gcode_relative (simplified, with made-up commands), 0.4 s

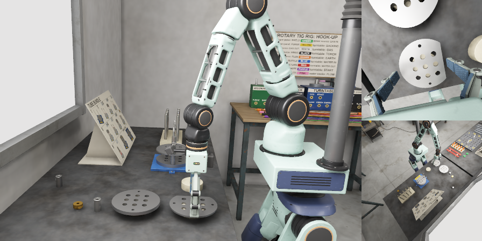R 329 142 885, 0 0 -100, -1 -100 0, 138. Base. Camera 372 1029 1360, 1 -97 -23, -100 -2 4

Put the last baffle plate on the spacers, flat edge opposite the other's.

G91 G1 X0.0 Y0.2 Z-8.7
